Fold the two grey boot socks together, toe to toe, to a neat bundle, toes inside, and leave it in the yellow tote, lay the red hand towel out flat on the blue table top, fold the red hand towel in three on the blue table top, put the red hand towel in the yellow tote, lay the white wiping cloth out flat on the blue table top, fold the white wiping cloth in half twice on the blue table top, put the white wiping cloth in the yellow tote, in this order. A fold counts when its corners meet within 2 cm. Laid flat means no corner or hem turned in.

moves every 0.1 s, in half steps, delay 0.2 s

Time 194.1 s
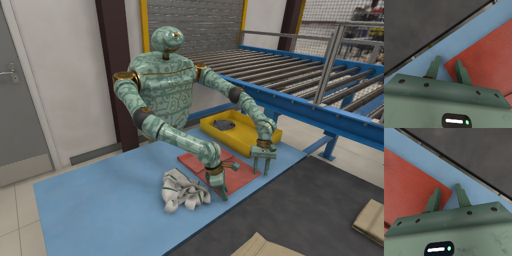C528 R541663413538592496487501401037e457595446 L585665449495594465401499513028e566598535

R500508508 L494508503
R500506508499500501463 L494508503501500499493
R500506511 L493506504501500499494
R497506506 L494506503
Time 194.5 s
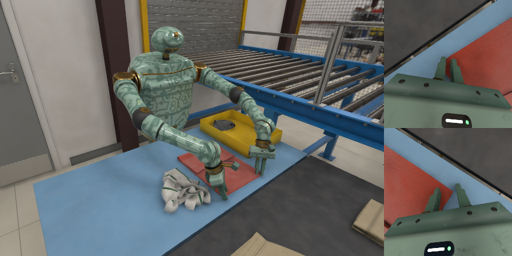C528 R541663414538592495487500401035e456595446 L584665449495594466401500513005e567598536

R497508503 L497508503
hold
hold
hold
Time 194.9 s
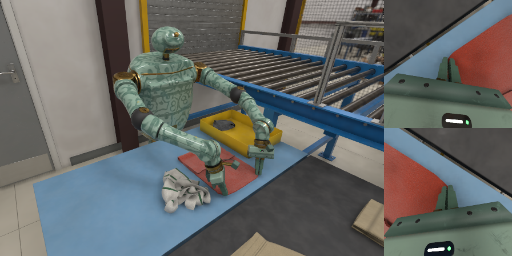C528 R541663416538592495487500401002e456595445 L583665450496594465401500513004e568597537

hold
R479478525493482507500 L481478523503516492500
R461448549484466509500 L463446548503534483500
R448420565480456511500 L451418565504544477495
R439410573477450513500 L442410573505548476500
R439408573477448516500 L442410573508552476500
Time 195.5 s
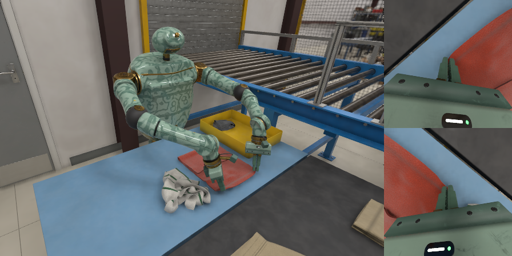C528 R538658421536593493500493400002e449590441 L579659454498594467403506525004e575593544

R441412574478446518500 L443412574511554476500
R436420578478442518500 L440420580511556476500
R430438584477438519500 L434436585512560475500
R427484589477434522500 L432482588515564472500
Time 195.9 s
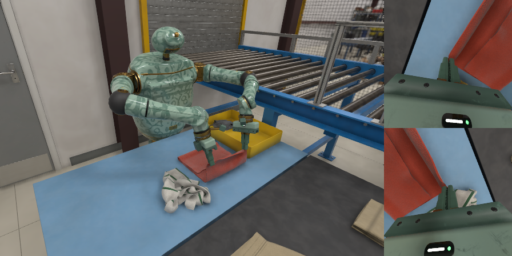C528 R526638437530595489539477411002e438572437 L567639469504595470423522560003e583578555

R427532589476432525500 L432532588517566474500
R432564582478434523500 L437566583517564474500
R435578577482438522500 L442580578516560477500
R438578574484446521500 L445580573515554481500
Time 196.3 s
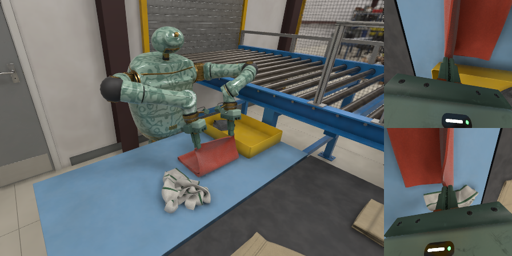C528 R509636458522596484583473452002e435562438 L550637490511596476471526592003e585568561

R442572570488456517500 L448572567513544485500
R454556556494474511500 L457556556507526490500
R466540543497490506500 L466540543503510497500
R475526532499496501500 L476528530
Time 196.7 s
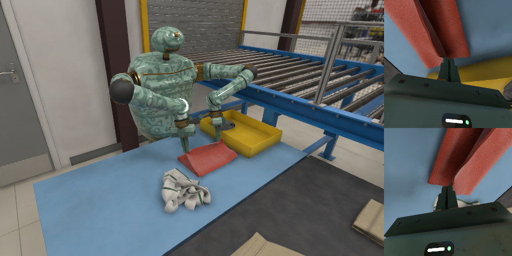C528 R498651472517597480597481486002e441565439 L539652504516597480507519598003e583571557

R481520523500498500511 L482520522500500500510
R488510514 L490510512
hold
L499500501
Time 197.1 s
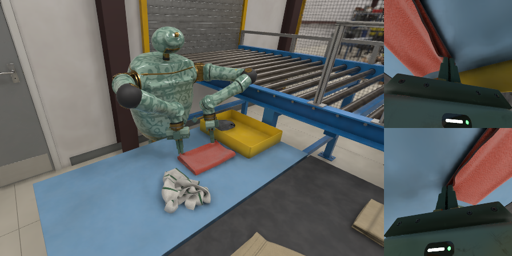C528 R492658480516597480598482492007e446569440 L533659511516597480512518598005e582576554

hold
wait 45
R499500501500500500511 L500500503500500500512
R491498505 L498498510
R484498509500500500505 L494496517500500500511
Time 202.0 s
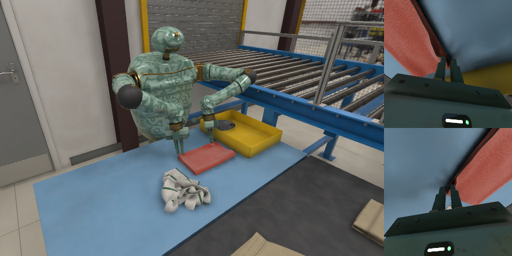C528 R492659480515597480598483492013e446570440 L533660511516597480512518598013e582576554

R481496512 L492496521
R483496511 L492498521
R490498507 L495498513
hold
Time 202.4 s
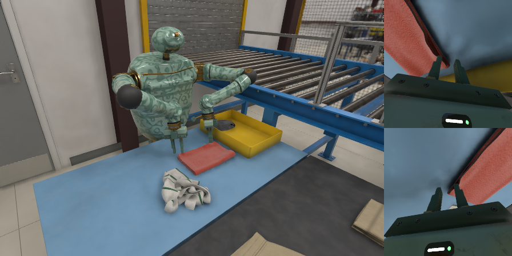C528 R489658482515597480598483492030e446570440 L532659514516597480512518598030e583576554

R499500501
hold
R500498500503500500515 L501500499503500500515
R508498488511502506500 L510500490508502509500
R515500475521502511515 L519498480513504517526
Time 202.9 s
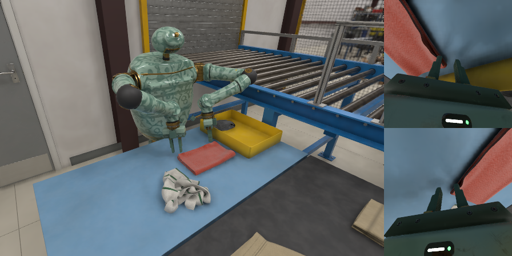C528 R488658483515597480598483492030e446570440 L532659516516597480512518598030e583576555

R521498472524502511500 L525498474518504522500
R521496472522502509500 L525496474516504520500
R512498483515502505500 L513496485509502513500
hold
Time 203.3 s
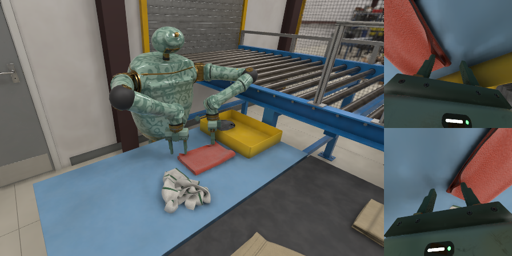C528 R491658478509599493599490489060e439570438 L535659512505599489512510599060e585576559

hold
hold
R500498500
hold
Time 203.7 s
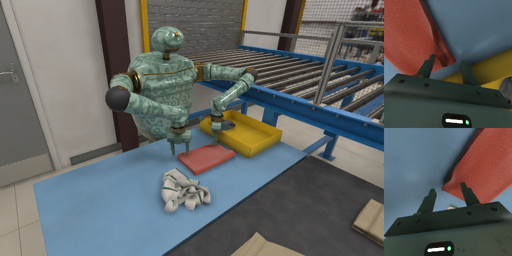C528 R492658476507600499599493487060e437571437 L537659510499600494513506599060e585576560

L497502506
L491506514
L486504521
L482500528
L489486521
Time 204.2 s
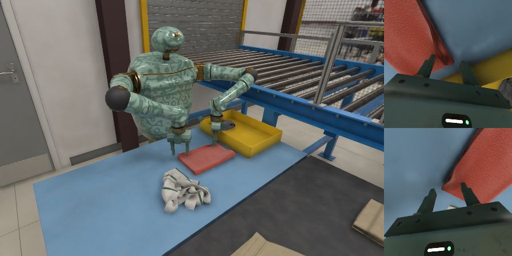C528 R492658476507600499599493487060e437571437 L536659511499600494513506599060e585577561

L501466501
L512466483
L522486471
L521500475
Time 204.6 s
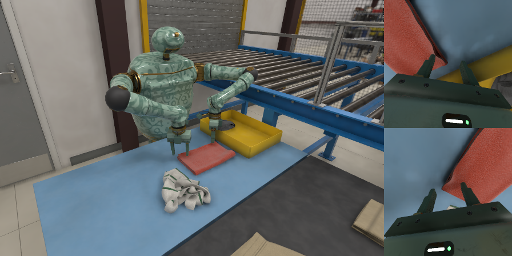C528 R492658476507600499599493487060e437571437 L535656515499600493513507599060e586575562

L509502489499500501500
hold
L499498501
hold
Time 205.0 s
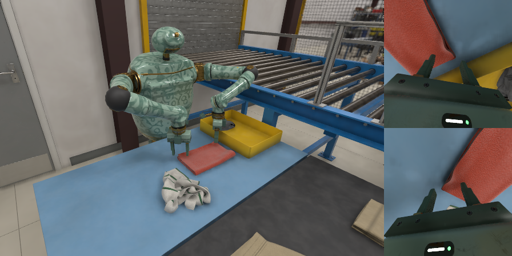C528 R492658476507600499599493487060e437571437 L538655510499600493513507599060e586574562

hold
R500502500 L500506500
R500520497 L497536500501498499500
R502536493 L497562500
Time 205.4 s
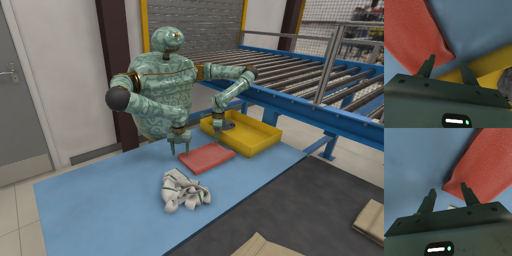C528 R492658476507600499599493487060e437571437 L538655510499600493513507599060e586574563

R502536493501498501500 L499556499
R500528497 L499534499
R499518501 L500522503
R497512500 L500516503
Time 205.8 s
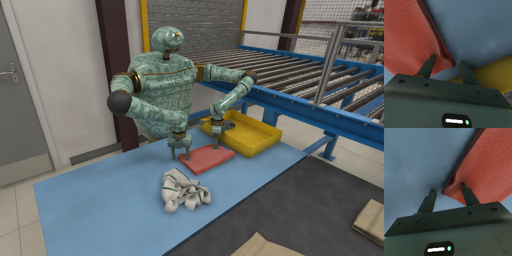C528 R493664475507600500599493488059e438574437 L538664510499600493512507599059e585580560

R497508500501500504500 L500510503
R500508500501500504485 L500510503506502500485
R503508500500500503500 L499508499
R504508499500500503479 L500508494503500500471
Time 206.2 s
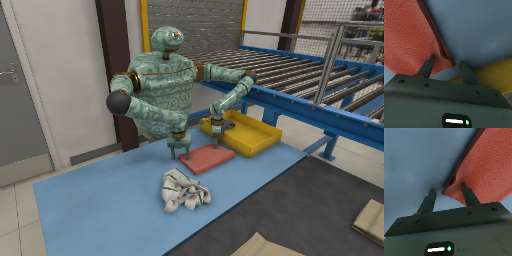C528 R493664475508600499599492488060e437575437 L538664510500600491512509599060e585580561

R504506499500500500500 L502508496500500500500
R503508500500502497490 L501508499499498501490
R506508497500502497490 L502508496499498501490
R504506496500502500490 L502508496500500500490
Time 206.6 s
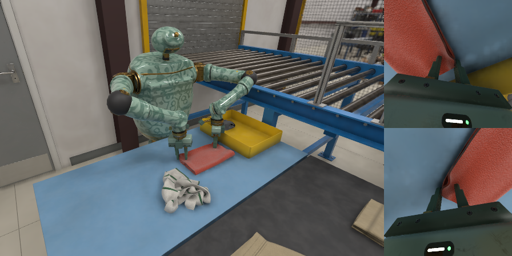C528 R495663475511599499599489488023e438575437 L537664507499599489513511599024e585580560

R507506496500500503490 L502506493501500499490
R506508497500500503493 L502506493503498497492
R503508497500502503493 L502508496501500499493
R500508497500502503495 L503508500503500500495
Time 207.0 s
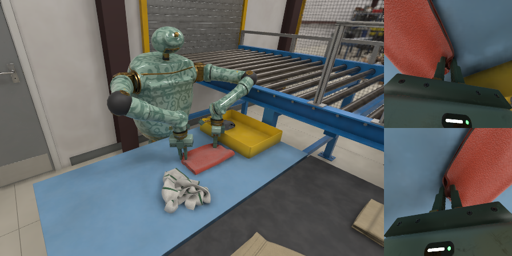C528 R497663475512599499599488488010e438575437 L537663506499599487512513598010e585580560

R499508499500500503495 L504508502503500500495
R499508499
L503508503
R500506497 L504506502
R503496492 L506496497503498497500
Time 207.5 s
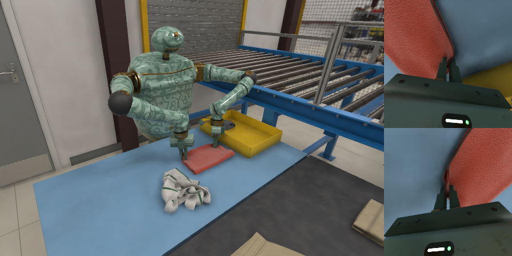C528 R497663475512599499599488488008e439575437 L537663505498599488513512598008e585580559

R508484485499500501500 L509484492504496499500
R515464475497498503500 L515462484504494499500
R524442467497496506500 L519440477503494497500
R534422457497494506500 L524420470504492496500
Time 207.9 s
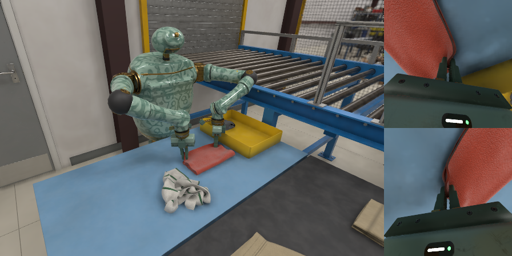C528 R499660472511599499599489489007e439574437 L538661504499599489511511599007e585579559

R542410451495494507500 L528408463506488497500
R547404445494490505500 L530402462504486496500
R555402441493488504500 L530400462502484496500
R562406440491484503500 L528404466499478496500
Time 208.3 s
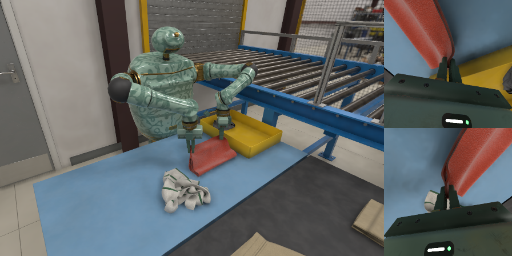C528 R507642462507600497600493493007e440563439 L544643496502600492503508600007e583569558

R569414442489480500500 L527412470496472493500
R577422442486476497500 L527420473490466493500
R586430442483472494500 L525428474485460492500
R594440443479468492500 L525440477482456492500
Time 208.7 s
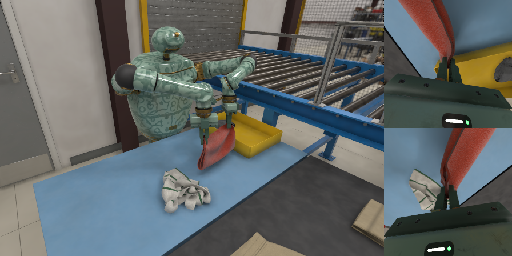C528 R521622449507599491600493507007e446552445 L551622489508599491486510598007e580557557

R600450443478466493500 L524450475478454493500
R600460446478466493500 L524460475476454495500
R597468451476468492500 L521466475477456496500
R584476461478472493500 L515474478479464498500
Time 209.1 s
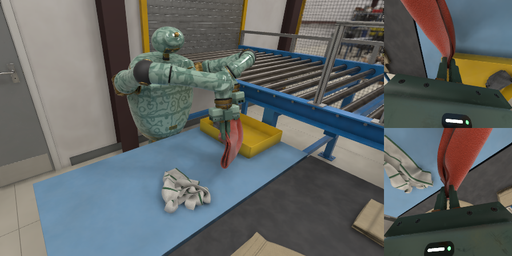C528 R542609436514597481595492532007e460550453 L556609483517597481454525585007e578551558

R566482469482478495500 L513482482482472498500
R548490478486484497500 L510488488487480498500
R532496487490490498500 L506494492492488500500
R516498494 L502496496
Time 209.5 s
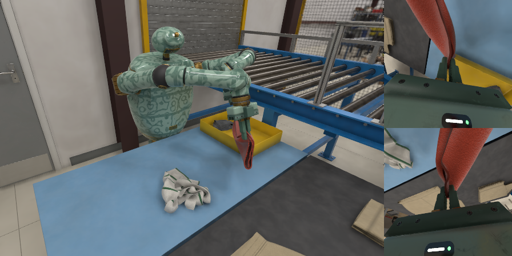C528 R559604428522593472587494549007e476556464 L560604478524593472435537567007e578550559

hold
hold
L499500501500498500500
R499500499500498500500 L499500501
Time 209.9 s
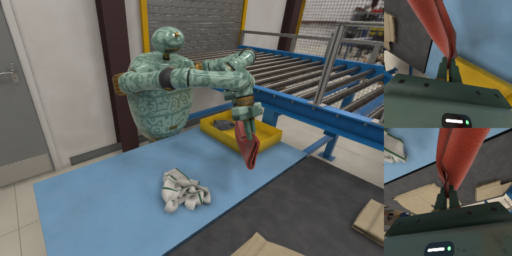C528 R562604427524592469585495552007e481560469 L561604477525592471433538563007e578550558

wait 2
R499498501
hold
B500500503
B499499512
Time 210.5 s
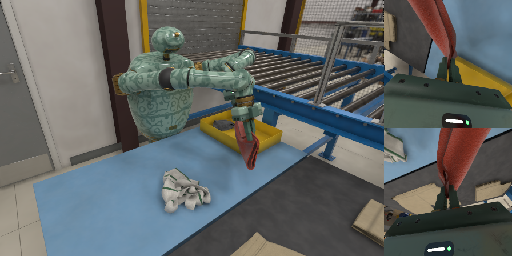C528 R562604427524592470585495553007e481560469 L561604477525592471432538563007e578550558

B497498524
B495498536
B493497547
B492496556
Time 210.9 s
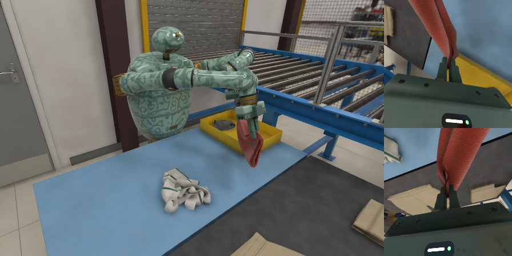C528 R568604433526592471582495557007e484560470 L564604483527592473429538559007e578550563

B492496564
B491496570
B490495573
B490495574
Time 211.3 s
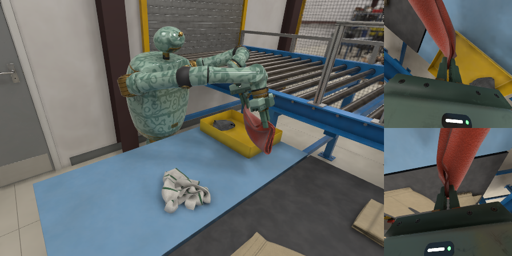C528 R587604458530592476570495571007e497560478 L574604507531592478419538545007e573550586

B490495573
B491495569
B492496564
B493497556
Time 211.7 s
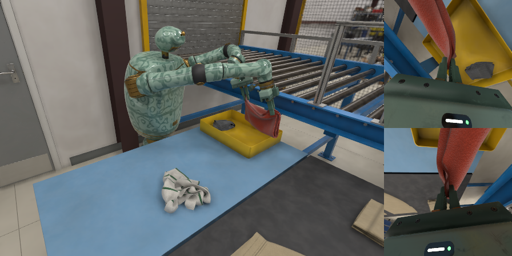C528 R604604493535592483552495585007e511560493 L580604538536592485411538526007e561550615

B494497546
B495498535
B496499523
B498499511
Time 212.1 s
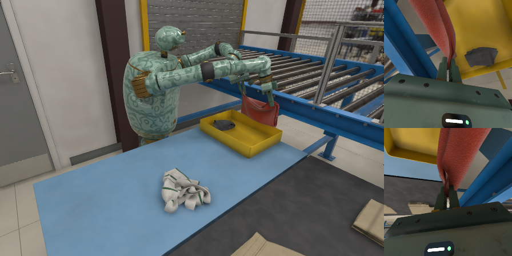C528 R611604520537592489538496592007e520560506 L581604560537592491408538511007e548550635

hold
hold
hold
hold
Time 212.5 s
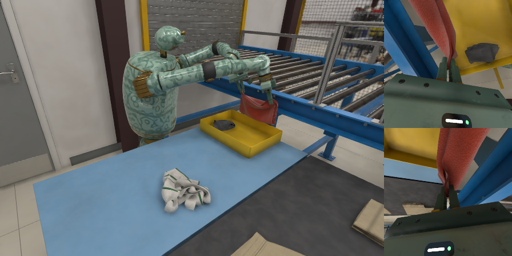C528 R612604525537592491535495593007e522560509 L580604564538592493408538509007e544550639

hold
hold
hold
hold
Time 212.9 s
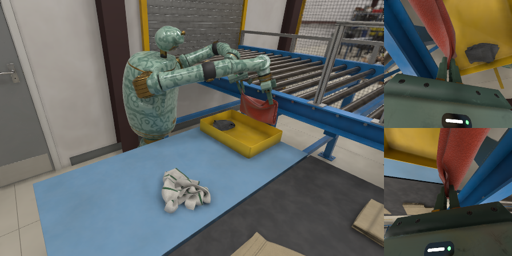C528 R612604525537592491535495593007e522560509 L580604564538592493408538509007e544550639

hold
hold
hold
hold
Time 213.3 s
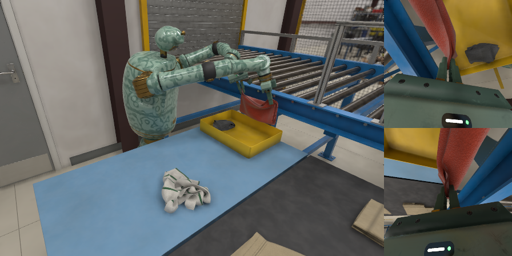C528 R612604525537592491535495593007e522560509 L580604564538592493408538509007e544550639

hold
hold
hold
hold
hold
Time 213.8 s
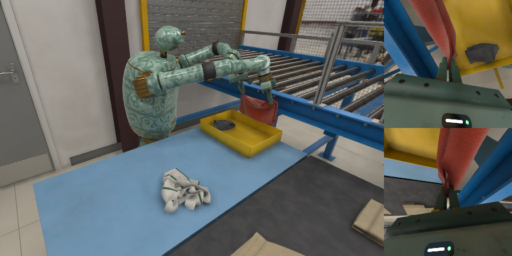C528 R612604525537592491535495593007e522560509 L580604564538592493408538509007e544550639

R494534497 L494534497
R490572493 L493572493
R492596488 L492596488
R488602487503498500500 L488602487499500501500
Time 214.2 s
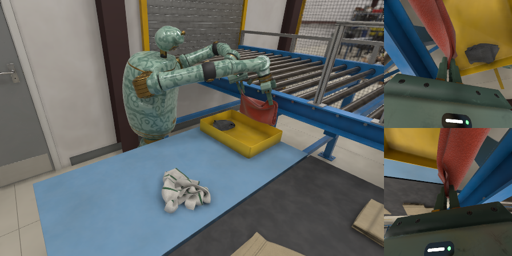C528 R611607525537592490535495593007e522560507 L579607564538592493408538509007e545551639

R475596482503498506500 L478598482500502506500
R466586475504500510500 L467588473501502510500
R459574467504500516500 L459576467502500514500
R453562461506498521500 L451564461503500521500
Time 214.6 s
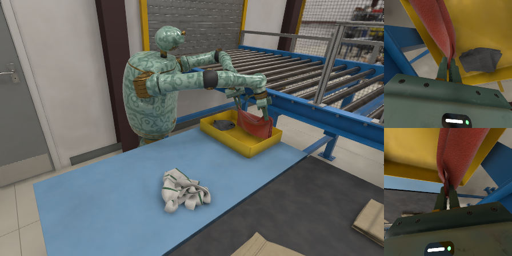C528 R608629522536593491535495594007e523567497 L577629561535593492407536509007e549563635

R448554458506500524500 L446554460503500524500
R445552458505500526500 L445552458505500523500
R445550458505500526500 L448552458506500524500
R448548458506500524500 L449550460506500524500
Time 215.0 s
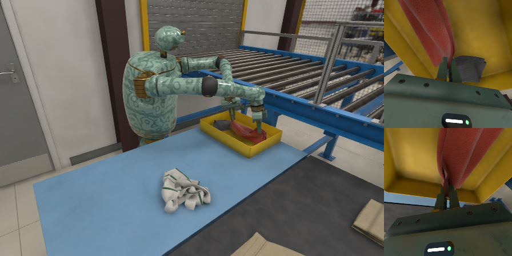C528 R598644513522597495536497593007e522573487 L567644553521598495403522510007e551572625

R455542463505500520500 L453542464503500521500
R463532472502500517513 L460532472502500517514
R477516478501500510500 L468516486
R490502477500500503519 L476502498500500503513
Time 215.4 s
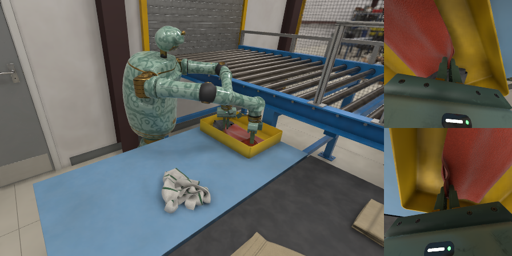C528 R587655504505600499536499593007e520578480 L556656544504600500401504511006e551580614

R497494479 L480496502
R499496484 L484496504
hold
R499498499
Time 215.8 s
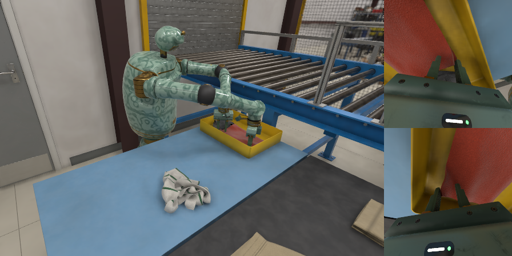C528 R584657499501600500536500593034e519578477 L550658542500600500401500511034e551582611

hold
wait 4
R500498503
hold
hold
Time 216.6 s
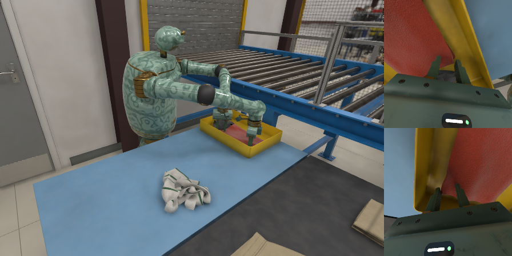C528 R584657498501600500536500593034e519578477 L549657542500600500401500511034e551582612

hold
R499456499 L497456500
R496414498501502501500 L497412500
R480394496510514499500 L498392504500508500500
R462400494523530498500 L503398506500518500500
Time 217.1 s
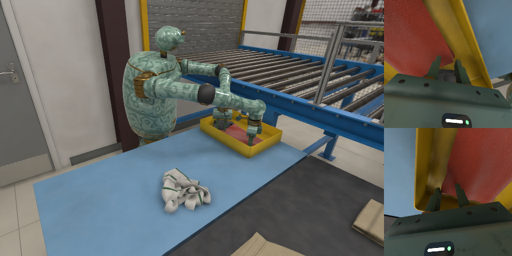C528 R584653498500600500536500593034e518576477 L549654542500600500401500511034e551580612

R440434488537548499500 L508434509500530500500
R420474484549564503503 L511474512500540500500
R413494483556570511500 L512496513500544500500
R411500484559568516503 L514500515500544500500
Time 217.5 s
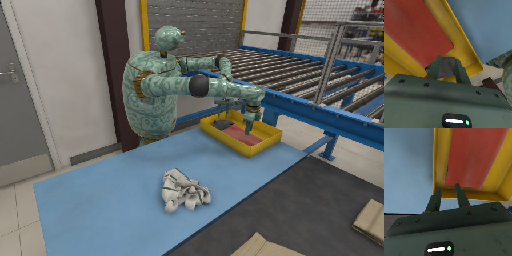C528 R577634497504599515555485582034e509565462 L550634544500600499403500524034e550567615

R410500485561564522500 L514502515500544500500
R410500482561560528500 L512502513499542499500
R410502482562558535500 L514502515500542497500
R414500484564552539500 L514500515501542499500
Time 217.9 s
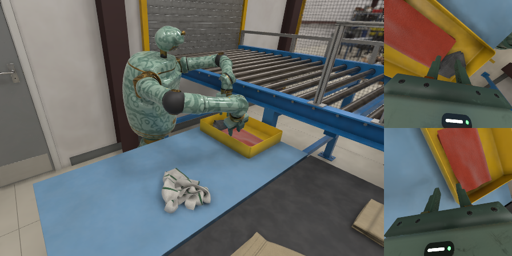C528 R558633493512584552589468533038e485575438 L553633547500600499417501556034e550565618

R426500484557540538500 L511500512500538500500
R441500486545528531503 L508502509499528499500
R466500493526516519500 L505502506500516500500
hold
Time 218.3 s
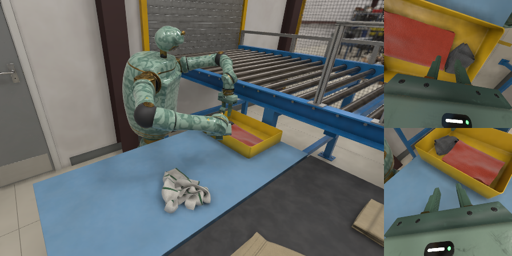C528 R539633489518558579598490485038e461584430 L556634549501600498438502579034e550564621

R499500501501500501500
hold
L499498501
hold
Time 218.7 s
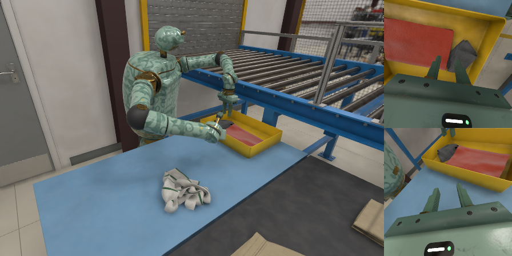C528 R535633488519550584597500477041e456585429 L557634550501600498444502583034e550564622

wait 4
L499498501
hold
hold
hold
B499499497
B498495489
B497490477
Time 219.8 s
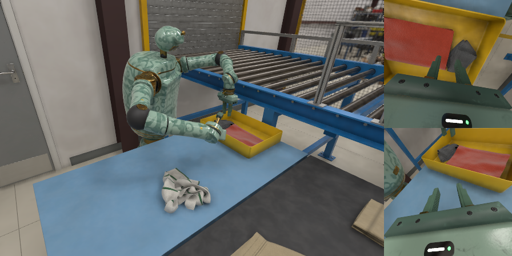C528 R535634488519550584597500478041e456585429 L557634550501600498444502583034e550564622

B494486464
B492482453
B491478444
B489474436
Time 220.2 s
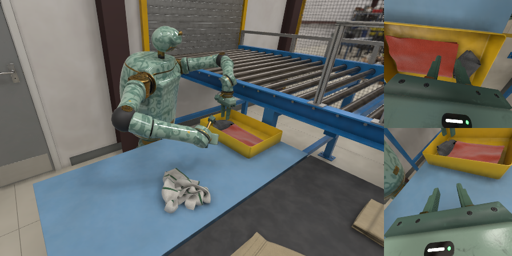C528 R525634475526550582595500469041e444585425 L551634535501600498452502587034e551564610

B488472430
B487471427
B487471426
L500498503499500499500 B487471426
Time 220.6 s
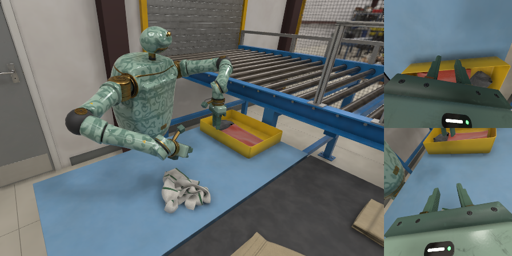C528 R495634450543550575587500450041e408585417 L534634503500600498470502595034e549564578

B488472430
B489474435
B490477443
B492481452
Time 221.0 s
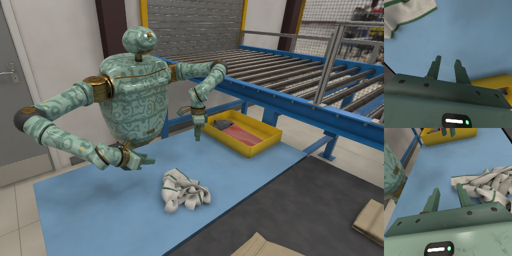C528 R458634430558550564574500432041e366585417 L508634473500600498492502600034e539564543

L500500503 B494485462
B496490474
B498495487
hold
